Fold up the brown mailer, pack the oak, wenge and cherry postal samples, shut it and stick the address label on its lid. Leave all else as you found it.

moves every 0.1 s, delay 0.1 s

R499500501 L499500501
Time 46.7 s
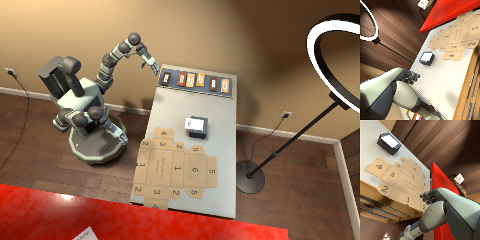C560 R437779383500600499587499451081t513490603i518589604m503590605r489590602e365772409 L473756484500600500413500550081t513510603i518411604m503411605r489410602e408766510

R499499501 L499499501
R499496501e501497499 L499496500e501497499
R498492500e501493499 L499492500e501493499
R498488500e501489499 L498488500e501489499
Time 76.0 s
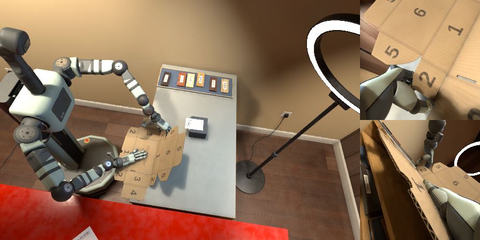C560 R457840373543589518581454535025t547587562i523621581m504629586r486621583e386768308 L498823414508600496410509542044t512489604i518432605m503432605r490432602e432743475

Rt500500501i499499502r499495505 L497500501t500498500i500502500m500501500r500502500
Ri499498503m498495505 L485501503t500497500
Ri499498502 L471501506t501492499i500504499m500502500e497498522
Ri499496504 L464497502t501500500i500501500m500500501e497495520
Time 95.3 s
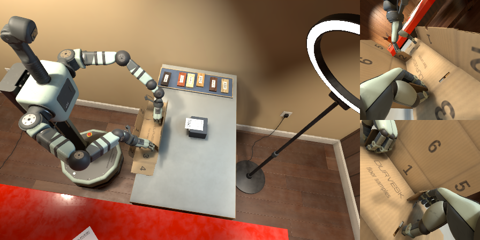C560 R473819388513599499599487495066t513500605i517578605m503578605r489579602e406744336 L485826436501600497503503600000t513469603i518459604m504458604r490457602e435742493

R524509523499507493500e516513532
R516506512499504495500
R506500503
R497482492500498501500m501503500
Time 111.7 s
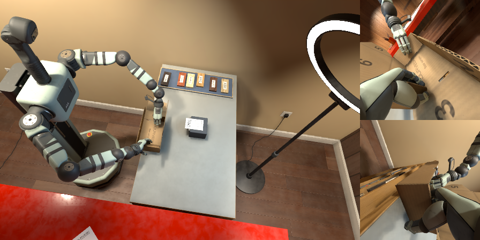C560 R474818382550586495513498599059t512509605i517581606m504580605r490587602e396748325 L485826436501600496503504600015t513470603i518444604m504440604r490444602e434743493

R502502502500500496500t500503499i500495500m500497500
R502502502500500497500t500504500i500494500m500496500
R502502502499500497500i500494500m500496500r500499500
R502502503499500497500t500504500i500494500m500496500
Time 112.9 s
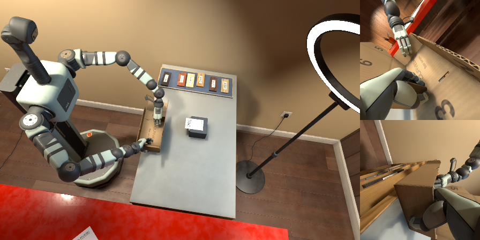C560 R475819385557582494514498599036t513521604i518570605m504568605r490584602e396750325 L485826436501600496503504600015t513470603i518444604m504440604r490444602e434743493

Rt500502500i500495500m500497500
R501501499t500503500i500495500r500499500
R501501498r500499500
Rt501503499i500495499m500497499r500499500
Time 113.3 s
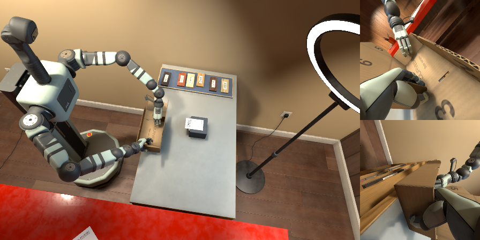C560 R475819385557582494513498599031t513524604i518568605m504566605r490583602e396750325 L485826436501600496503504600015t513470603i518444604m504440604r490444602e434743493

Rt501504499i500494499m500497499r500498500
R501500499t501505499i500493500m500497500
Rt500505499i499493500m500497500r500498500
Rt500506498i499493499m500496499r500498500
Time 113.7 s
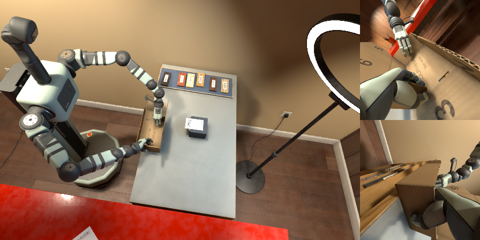C560 R475820384557582494514498599025t513527603i518565605m504563605r490582602e396750325 L485826436501600496503504600015t513470603i518444604m504440604r490444602e434743493

Rt500507498i499492499m500496499r500498500
Rt501508498i500492499m500496499r500497500
Rt501509497
Rt501511497i500491498m500496499r500497500
R500500500t501512496m500495499r500497500
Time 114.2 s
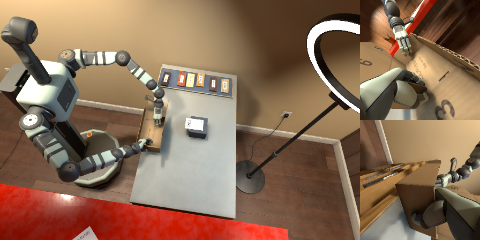C560 R475820384557582494514498599021t513529603i518563605m504561605r490578602e396750325 L485826436501600496503504600015t513470603i518444604m504440604r490444602e434743493

Rt501513496i500490498r500497500
R500500500t501514495i500489498m500495499r500497500
Rt501515495r500497500
Rt501516494i499488498m500494499r500496500
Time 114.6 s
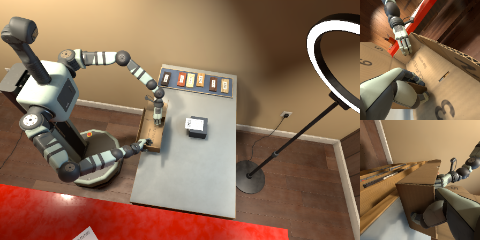C560 R475819384557582494514498599019t513530603i518562605m503560605r490574602e396750325 L485826436501600496503504600015t513470603i518444604m504440604r490444602e434743493

Rt501517493i499487497m500493498r500496500
Rt502518492i499485496m500492498r500496500
Rt502519492r500496500
Rt502520491i500484496r500496500
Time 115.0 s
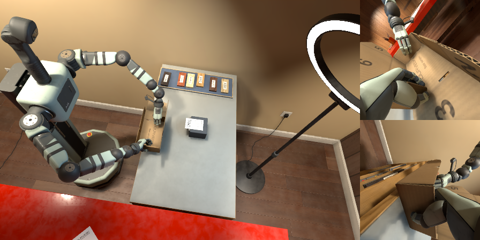C560 R475820384557582494513498599018t513530603i517562605m503560605r490569602e396750325 L485826436501600496503504600015t513470603i518444604m504440604r490444602e434743493

Rt502521491m500492498r500496500
Rt502522490r500496500
Ri499484496m501491497r500496500
Rr500496500
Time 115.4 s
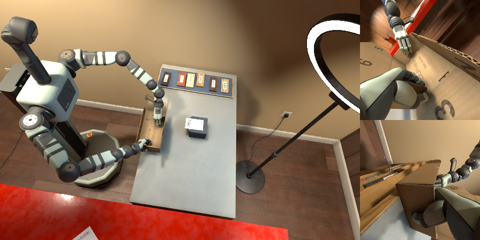C560 R475819384557582494514498599018t513530603i518561605m503560605r490564602e396750325 L485826436501600496503504600015t513470603i518444604m504440604r490444602e434743493

Rr500496499
hold
Rr500497500
hold
hold
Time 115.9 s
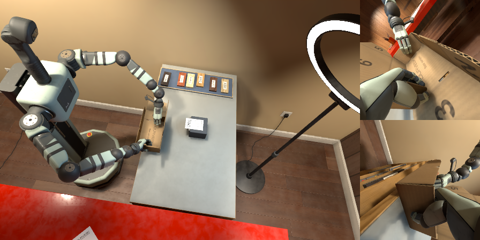C560 R475819384557582494514498599018t513530603i518561605m504559605r490560601e396750325 L485826436501600496503504600015t513470603i518444604m504440604r490444602e434743493

Rr500497500
hold
hold
Rr500497499
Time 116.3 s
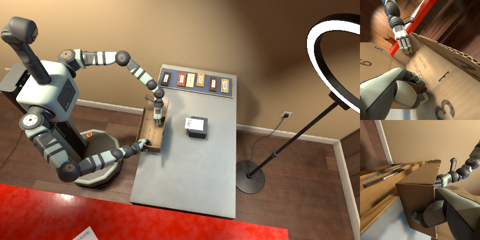C560 R475819384557582494514498599017t513530603i518561605m504559605r490557602e396750325 L485826436501600496503504600015t513470603i518444604m504440604r490444602e434743493

hold
hold
hold
hold
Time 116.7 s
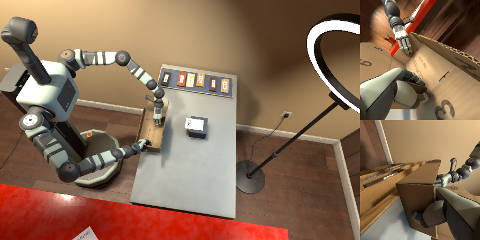C560 R475820384557582494514498599016t513531603i518559605m504558605r490556601e396750324 L485826436501600496503504600015t513470603i518444604m504440604r490444602e434743493

hold
hold
hold
hold
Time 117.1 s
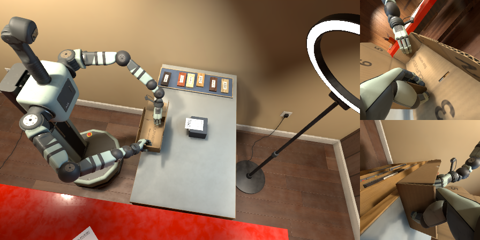C560 R475820384557582494514498599015t513531603i518559605m504558605r490556601e396750324 L485826436501600496503504600015t513470603i518444604m504440604r490444602e434743493

hold
Rt502523489i500486496m500493498
Rt503526487i500484495m500492498r500498500
Rt503529484i499482494m500491497r500497500
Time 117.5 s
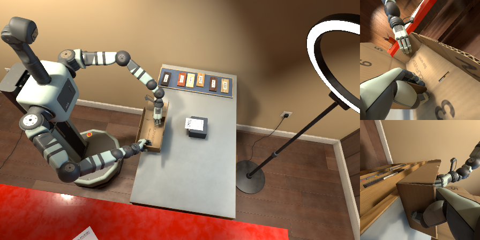C560 R475820384557582494514498599014t513531603i518558605m504557604r490556601e396750324 L485826436501600496503504600015t513470603i518444604m504440604r490444602e434743493

Rt504530482i499481493
Rt504531482i499481493m500490497r500496499
Rm500491497r500496499
hold
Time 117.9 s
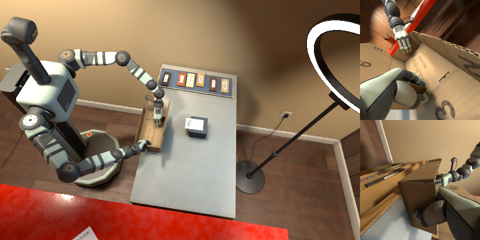C560 R475820383557582493514498599004t513536602i517552603m503552604r490553601e396750324 L485826436501600496503504600016t513471603i518445604m504440604r490444602e434743493

R501501505t502522489i500490497m500494498
R501505505t501517492i500493498m500496499r500498500 Lm500498501
R500510504t501514494i500496499m500498500r500499500
R500514504t501512495i500498499m500499500
R501518504t502510497i500499500
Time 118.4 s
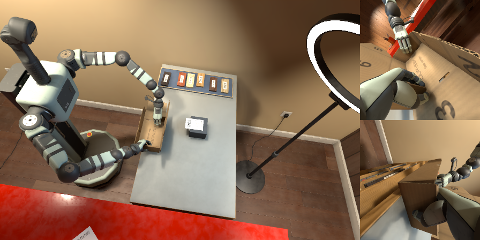C560 R475820383557582494514498599005t512535602i518551604m503552604r489553601e396750324 L485826436501600496503504600016t513471603i517445604m503440604r490444602e435743493

R501521504i500497499
R500521503t503510497i500498500
Rt503510496i500499500
R500520501m500501500
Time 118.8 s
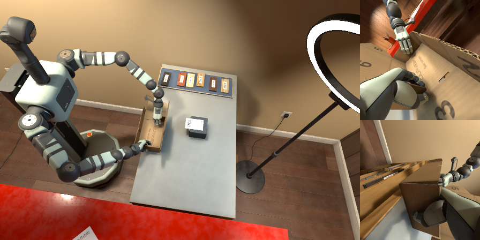C560 R475821384557582495514497599007t510532603i518550603m503551604r490552601e397751325 L485826436502600496503504600016t513471603i517445604m503440604r490444602e435743492

Rt504510497
Ri500501500
hold
Rt504510497
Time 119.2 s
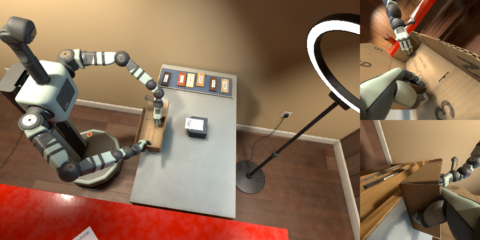C560 R475822384556583495514497599008t510531603i518551604m503552604r490552601e397751325 L485826436502600496503504600016t513471603i517444604m503440604r490444602e434743493

R500518501
R500513501t503505499i500502501m500502501r500502501
R500508501t503496500i500505501m500504501r500504501
R501503501t502491501i500506501m500505501r500505501e497504498
R501493501t502491501r500504500
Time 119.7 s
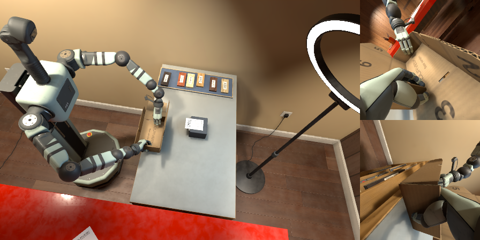C560 R475822384556583494514497599012t511529604i518553604m503554605r490554602e397751325 L485826436501600496503504600016t513471603i517444604m504440604r490444602e434743493

R501471500
R500451501500502500500
R498447503504507506500t500499500
R496454506508513512500e499478500
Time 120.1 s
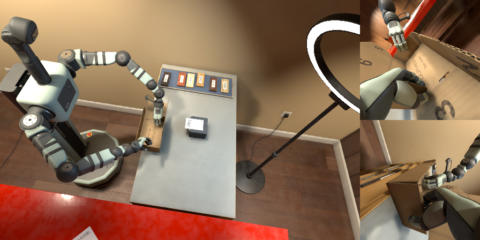C560 R475810384556583494514498599024t513521605i518557605m503558605r490558602e395745323 L485826436501600496503504600016t513471603i518444604m504440604r490444602e434743493

R496461508510518517500e503483504
R496465509511520520500e505484506
R495466509512521521500e506483508
R496466509512521521500e506485508
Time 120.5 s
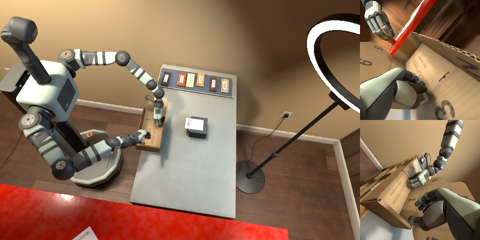C560 R471791388531595497542490590024t513521604i518557605m503558605r489558602e396735325 L485826436501600496503504600016t513471603i518444604m504440604r490444602e434743493

R501466509511522518500
R509463510510522514500
R521459510507523506500
R531456510504524499500
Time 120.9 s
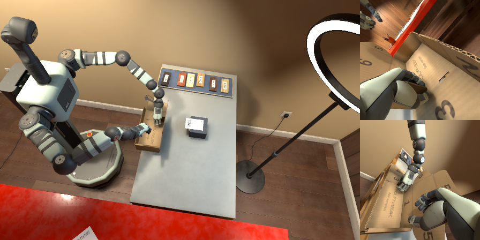C560 R471778391510599506567489573024t513521604i518557605m503558605r489558602e398730328 L485826436501600496503504600016t513471603i518444604m504440604r490444602e434743493

R537454511502525496500
R539453511502526495500
R538457511502525495500
R537466511502525496500e517482546
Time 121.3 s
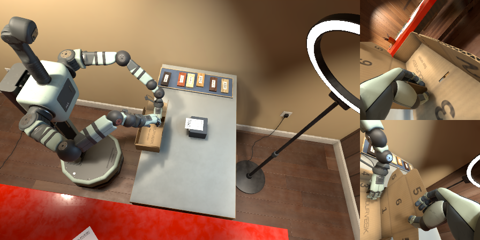C560 R487756396516598506590483540024t513521604i518557605m503558605r489558602e405716344 L485826436501600496503504600016t513471603i518444604m504440604r490444602e434743493

R535489510500527501500e520491556
R531509509499526506500
R519512507499517505500
R507506503
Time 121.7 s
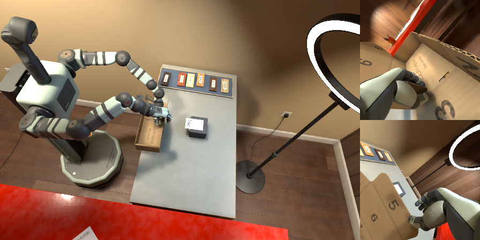C560 R500751399515599502599485508024t513521604i518557605m503558605r489558602e412714363 L485826436501600496503504600016t513471603i518444604m504440604r490444602e434743493

hold
Lt500501501i500499501
hold
hold
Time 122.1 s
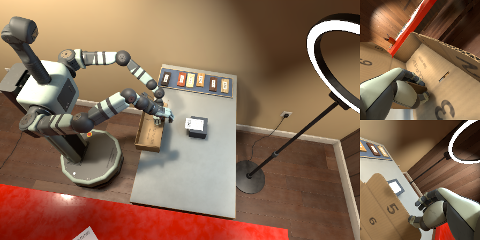C560 R501753400514599501599486502024t513521604i518557605m503558605r489558602e413714367 L485826436501600496503504600016t513470603i518444604m504440604r490444602e434743493

R501502500 Lt500502501
R501503500 Li500498501
Lt500503501
Li500497501
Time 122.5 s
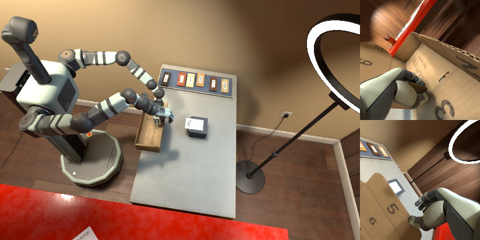C560 R501753400514599500599486502024t513521604i518557605m503558605r489558602e413714367 L485826436501600496503504600016t513470603i518444604m504440604r490444602e434743493

Lt500504501m500498501
hold
R498505501500502500500t500504500i500498500m500497500r500497500
R492513502500504500500t500505500i500497500m500495500r500495500 Lt500503501i500498501
R490519502500505500500t500505500i500496500r500495500 Lt500502501
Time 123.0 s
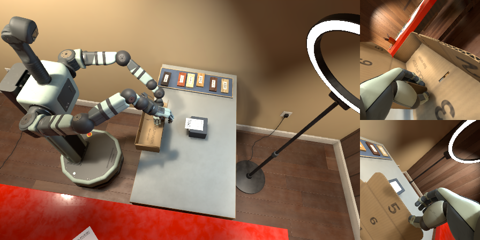C560 R500754400514599500599486500021t513523604i518556605m503556605r490556602e413714367 L485826436501600496503504600016t513470603i518444604m504440604r490444602e434743493

R493522501t500505500i500496500m500495500r500495500
R498518501t500504500i500496500m500495500r500495500
R500510500t500504500i500496500m500495500r500495500
Rt500504500i500496500m500495500r500495500
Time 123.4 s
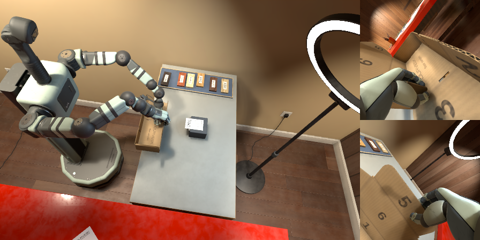C560 R498762401514599500599486497009t513529605i518551605m503549605r489549602e413717363 L485826436501600496503504600016t513470603i518444604m504440604r490444602e434743493

Rt500505500i500496500m500495500r500495500
R500502500500500496500t500505500i500496500m500495500r500495500
R499503500499500489500t500505500i500496500m500495500r500496500
R498505499499500483500t500500499i500496500m500499499
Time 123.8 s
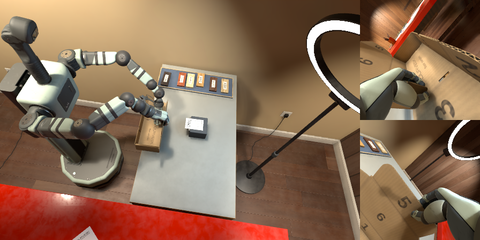C560 R498762401521598499598479497000t513532605i518546605m503544606r489544603e413718359 L485826436501600496503504600016t513470603i518444604m504440604r490444602e434743493

R499508499500499482500t500505499i500499500m501498499e496514473
R501511500500499482500t501513496i499495498m501496498r501497499e497517477
R503513500500500482500t502519492i499491495m501494497r501496498
R504517500499500482500t502521491i499489495m500493497r501495498
